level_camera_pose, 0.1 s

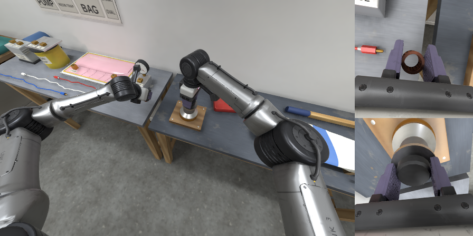R 56 413 356, 0 100 0, -52 0 -86, 49. L -158 456 433, 23 78 59, 93 0 -36, 33. Base. Head 21 57. Camera 537, 0 84 54, 100 0 0
R514603339500600500448500414049 L461614358523578559593500464033 B500500500 E500500

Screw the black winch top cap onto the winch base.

R514604339500600500416500446039 L460614358523578559593500464000 E499500
